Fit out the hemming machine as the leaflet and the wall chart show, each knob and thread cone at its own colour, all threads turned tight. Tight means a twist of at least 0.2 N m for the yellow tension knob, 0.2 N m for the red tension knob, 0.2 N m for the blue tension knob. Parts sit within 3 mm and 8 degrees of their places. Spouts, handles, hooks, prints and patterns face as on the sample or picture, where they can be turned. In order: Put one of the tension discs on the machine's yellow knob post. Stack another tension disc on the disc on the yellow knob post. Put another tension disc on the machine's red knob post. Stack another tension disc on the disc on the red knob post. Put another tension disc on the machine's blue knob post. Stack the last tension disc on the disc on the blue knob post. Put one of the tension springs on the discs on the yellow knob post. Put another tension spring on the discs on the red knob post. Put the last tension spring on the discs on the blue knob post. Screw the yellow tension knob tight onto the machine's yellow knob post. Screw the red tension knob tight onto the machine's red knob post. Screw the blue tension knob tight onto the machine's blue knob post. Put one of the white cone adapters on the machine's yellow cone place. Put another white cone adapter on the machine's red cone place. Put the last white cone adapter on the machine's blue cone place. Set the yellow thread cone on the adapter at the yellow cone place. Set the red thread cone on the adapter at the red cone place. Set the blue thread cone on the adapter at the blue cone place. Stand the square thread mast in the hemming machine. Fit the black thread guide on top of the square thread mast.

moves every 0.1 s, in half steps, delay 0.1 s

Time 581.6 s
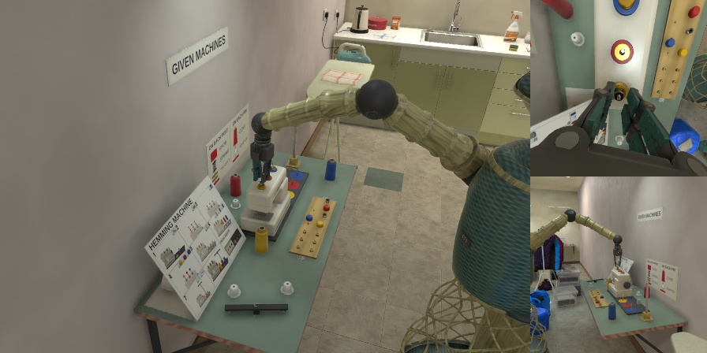C533 R497730610500600500586500448023e582619541

R500474500
hold
hold
hold
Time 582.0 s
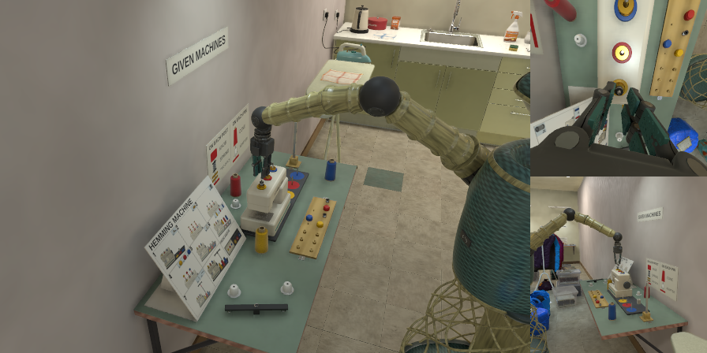C533 R497727610500600500586500448023e583618541

hold
R502498499
Re504506498
Re506512498
Re507516497
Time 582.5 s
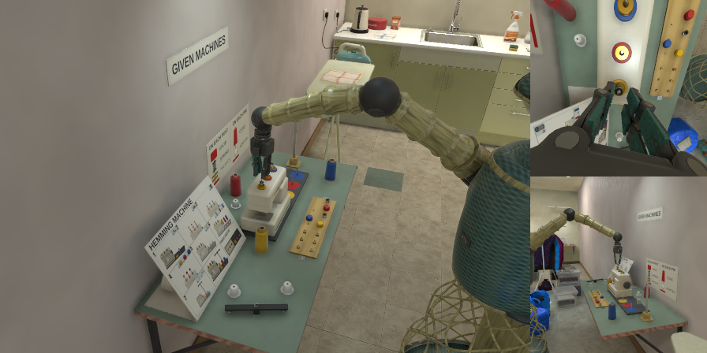C533 R497727610500600500586500448023e583619541

Re508516499
Re510518498
R500496500e512522497
Re512524497
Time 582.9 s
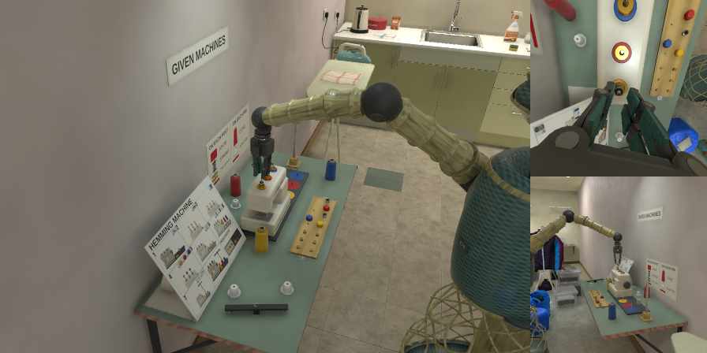C533 R497727610500600500586500448023e585623540

Re513526499
Re513528499
Re513528499
Re511528500
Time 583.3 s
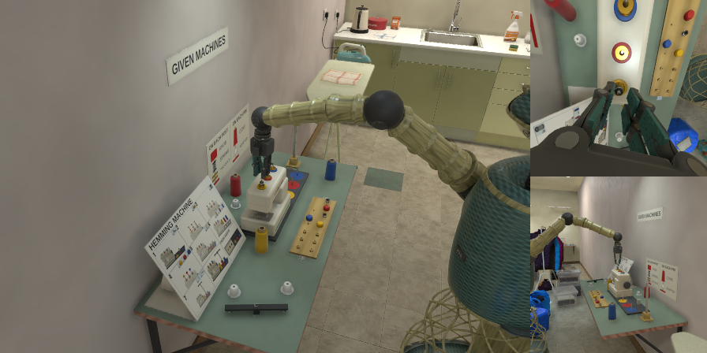C533 R497726610500600500586500448023e588629540

R502500499e511526500
Re511526500
Re509522501
Re506520499
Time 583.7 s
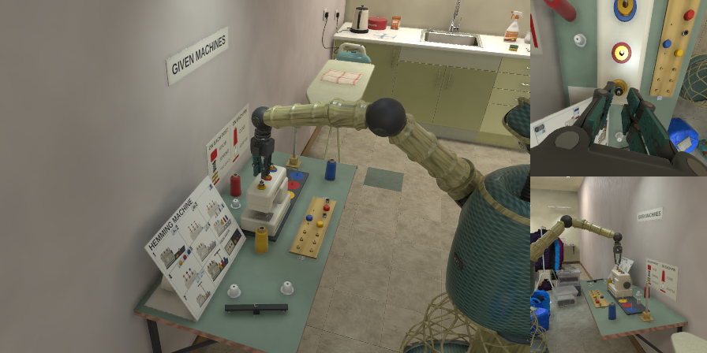C533 R497727610500600500586500448023e590635540

R500500500e504516500
Re504512500
hold
hold
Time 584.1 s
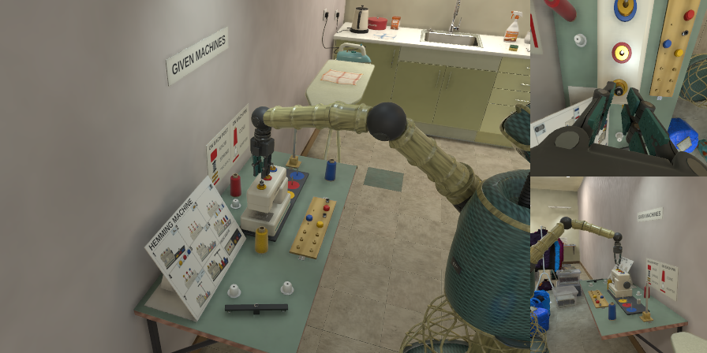C533 R497727610500600500586500448023e591637540

hold
hold
R520500502500492500500
R546500506500484500500
R571508509500474500500
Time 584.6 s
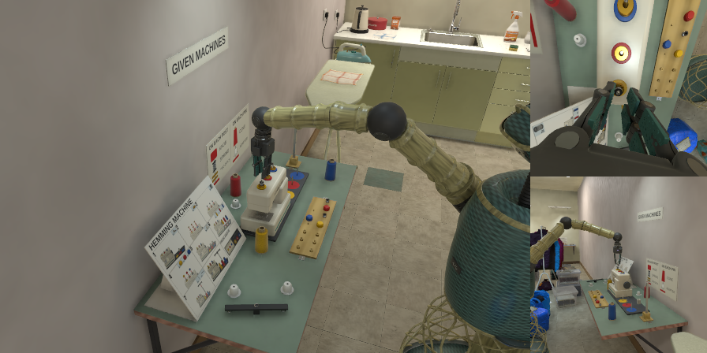C533 R500727610500600500588500452023e593634539

R585522511500468500500
R586542513500464500500
R581556511500462500506e532472508
R575566512502462499500e522480517
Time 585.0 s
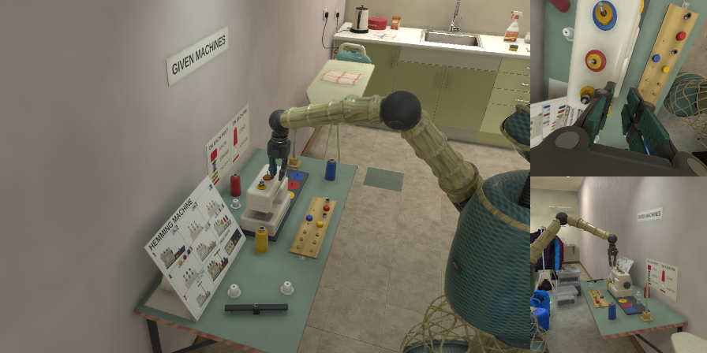C533 R518733613499600499597500475023e602626541

R572572515502464499500e517480530
R570574520500464500500
R567574524500462500500
R567572525502462499500
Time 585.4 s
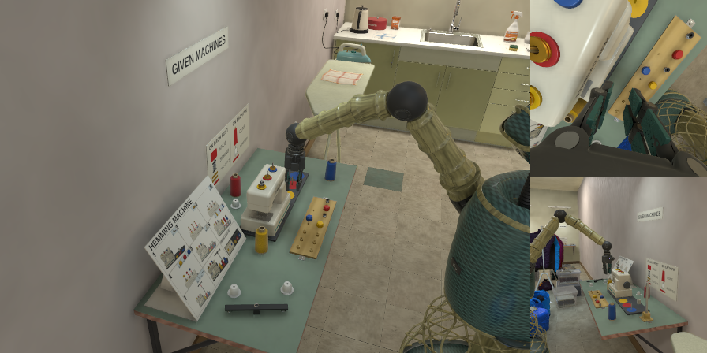C533 R533749617499600500600501503029e605621550

R567572525502464499500
R568570527502464499500
R566570528500462500500
R569570529500462500500
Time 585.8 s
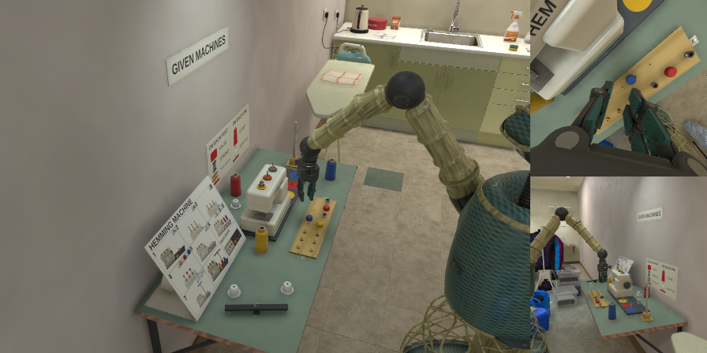C533 R548765622500600500595500531029e607619566

R568570527500464500500
R568568527502464499500
R564564527502466499500
R551550522500472500500
